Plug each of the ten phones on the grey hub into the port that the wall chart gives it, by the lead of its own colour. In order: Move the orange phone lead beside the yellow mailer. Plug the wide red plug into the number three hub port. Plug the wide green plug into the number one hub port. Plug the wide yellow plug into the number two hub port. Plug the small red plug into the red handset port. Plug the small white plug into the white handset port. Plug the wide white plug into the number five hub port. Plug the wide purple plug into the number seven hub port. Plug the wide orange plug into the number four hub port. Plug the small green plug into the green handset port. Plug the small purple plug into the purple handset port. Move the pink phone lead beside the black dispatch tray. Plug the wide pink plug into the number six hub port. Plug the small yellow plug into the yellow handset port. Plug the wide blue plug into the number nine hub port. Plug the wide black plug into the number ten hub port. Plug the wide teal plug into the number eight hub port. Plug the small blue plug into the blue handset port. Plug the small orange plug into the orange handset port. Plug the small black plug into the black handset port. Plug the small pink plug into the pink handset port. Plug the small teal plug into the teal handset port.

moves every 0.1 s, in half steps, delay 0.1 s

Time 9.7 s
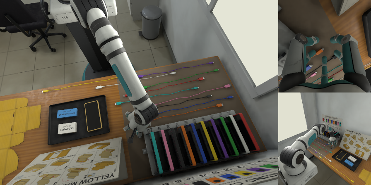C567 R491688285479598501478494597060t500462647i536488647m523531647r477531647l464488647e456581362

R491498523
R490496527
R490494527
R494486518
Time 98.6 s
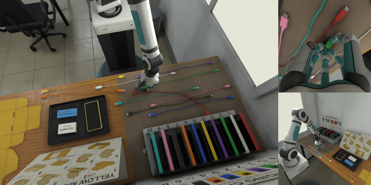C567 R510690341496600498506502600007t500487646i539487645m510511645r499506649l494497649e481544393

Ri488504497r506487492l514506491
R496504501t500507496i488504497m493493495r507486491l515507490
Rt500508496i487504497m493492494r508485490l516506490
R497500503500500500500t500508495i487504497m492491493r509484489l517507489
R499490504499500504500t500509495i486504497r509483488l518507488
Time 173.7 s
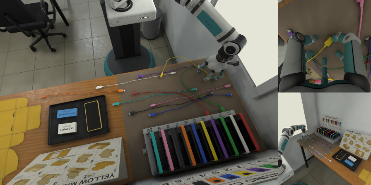C567 R600688362496600503412498452073t500455647i542486647m526536647r474536647l458486647e528599425

R497510503
R497508503502500500500
Ri502499502
Ri503499502
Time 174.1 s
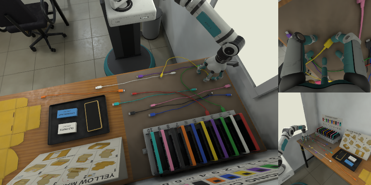C567 R600689362497600503412499452073t500455647i541487645m526536647r474536647l458486647e528599425

Rt500501500i502499502m499499500r501499500l501500500
Rt500504500m497496500r503496500l504501500
R495500503500500500500t500505500i500499500m496495500r504496500l505501500
Rt500505500m496495500r504496500l505502500
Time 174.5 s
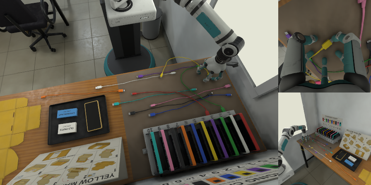C567 R600690362497600503412499452068t500458647i542486647m525534647r475534647l459487647e527598425

R497502503500500500500t500505500m496495500r504496500l505502500
Rt500505500m497495500r503495500l505502500
R497500503498500500500t500505500m497495500r503495500l505501500
R497502503498500499500t500505500m497495500r503495500l505501500
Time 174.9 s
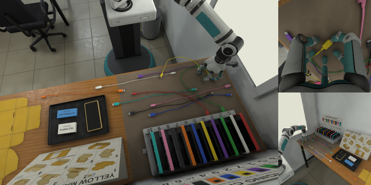C567 R600690362498600502412499452055t500464647i542486646m520528647r479529647l465489647e527598425

Rt500505500m496495500r503495500l505502500
Rt500505500m496495500r503495500l505502500
R497502503500498498500t500505500m496495500r504495500l505502500
Rt500505500m496495500r504495500l505502500
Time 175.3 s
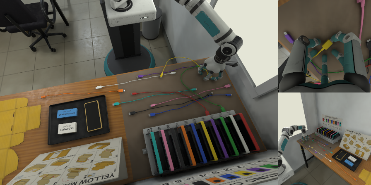C567 R600690362499600501412499453044t500469647i542486646m518524647r482524647l470490647e527597425

R497502505500500498500t500505500m497495500r504495500l505502500
Rt500505500m496495500r504495500l505502500
R499502502500500498500t500505500m496495500r504495500l505502500
R499502502t500505500m496495500r503495500l505501500
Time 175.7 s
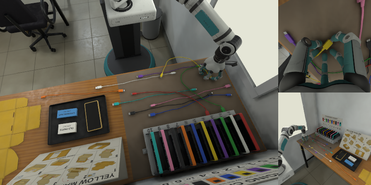C567 R600690362500600500412500452032t500475647i542486646m514519647r486519647l475492647e527595426

R497504503500500498500t500505500m496495500r503495500l506501500
Rt500505500m496495500r503495500l506501500
R499504502500500498500t500505500m496495500r503495500l505502500
R499504502497500497500t500505500m496495500r503495500l505502500
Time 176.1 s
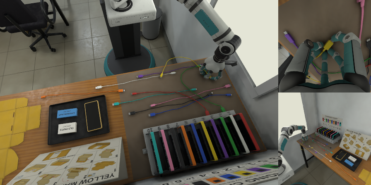C567 R600690362501600499412500452017t500482647i542486646m509513647r490513647l482494647e526594426

R499506502t500501499m500499499r504495499l505502499
Rt500500499r504495500l506502500
R499506502500500498500r504495500l505502500
R499506502r504495502l505502500
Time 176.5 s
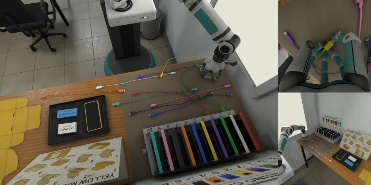C567 R600690362502600498412501452012t500482647i542486646m508513647r494508647l487496647e526593427

Rr504494501l506502500
R499508502r504494500l507503501
Rl508504501
Rr503495498l510505499
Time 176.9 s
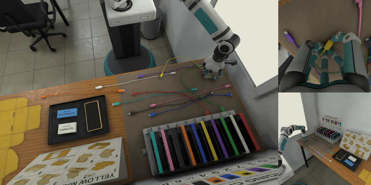C567 R600690362502600498412501452010t500482647i542486646m510512647r498505650l491495649e526593427

hold
Rt500502499i497502500m497497498
Rt500505497i493503498m494493495r503490495l511504493
Rt500508496i488505497m491489493r506485492l516506490
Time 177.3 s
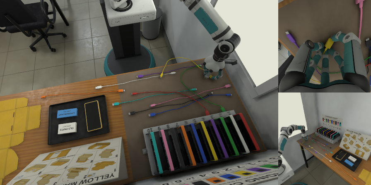C567 R600690363502600498412501452010t500483646i542486646m511513647r500506649l494497650e526593427

Rt500506497i491503497m492491494r505487493l514506491
R498510499t500503499i496502499m493494496r502490495l510505494
R498508499i496502499m493494495r503490495l511506493
Rt500505498i494502499m492493495r504489494l513507493
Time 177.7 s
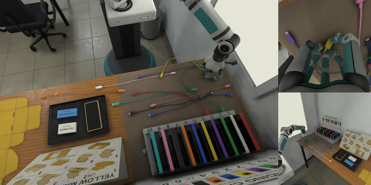C567 R600690363503600498412501452007t500485645i538488645m511511646r502504648l495496649e526593427

R498506500t500506497i493503498m491492494r504488493l514507492
Rt500507496i492503498m490491493r505487492l516508491
R496498501497500497500t500504498i496502500m492494496r502491496l512506494
R496486501492500492500
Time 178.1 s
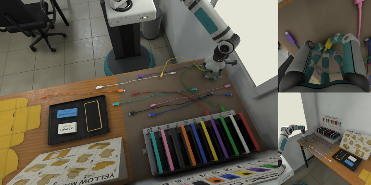C567 R600690362503600497412501452006t500486645i537488645m511510646r504500646l495496650e525592427

R495476503489500490500t500504498i495502499r500496498l513506492
R495466505489500488500t500506497i494502498m492492494r501494497l515506491
R495466503489500488500i493503498m491491493r502493496l517506491
R497468503489500488500t500507497i492504498m490490493r502492496l518507490
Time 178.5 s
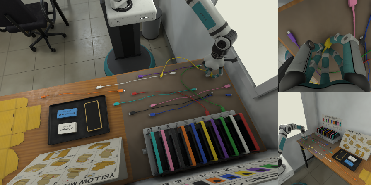C567 R600686362510599491412504452007t500486645i536487645m510510646r506497645l494497650e522584430

R497478503
Rt500507497m490490493l518506490
Ri491504497r502492495
Rt500507496
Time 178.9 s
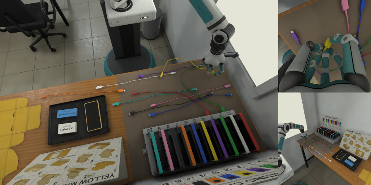C567 R599682363515598486413506452006t500487645i536488646m510510647r506497644l495498650e519579433

R498498500500500498500l518506490
R497494497498502499500t500508496
R496488483495508497500i490504497m489489492r502491495l518507489
R495480464490516494500r503491495
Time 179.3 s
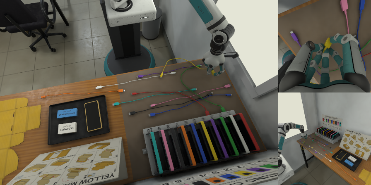C567 R599681362515598485412506453007t500487645i536488646m510510647r506497644l496498650e519579432

R493474446488524493500i490504496m489489491l519507488
R492476436485530491500i491504497m490490492r502492495l518506489
R492488434484532492500
R492496434481532490500t500509495i489504496m489488491r503490494l520506488
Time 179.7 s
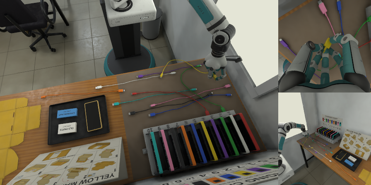C567 R598677349517595473405508470006t500487645i535488646m510509647r506497644l495499650e518580430

R491498432481530490500t500510494i488505495m487487489r505489492l522507486
R491498432483530490500t500511494i486506495m486485488r506487491l524507485
R491500432483532490500
R493508432481532490500
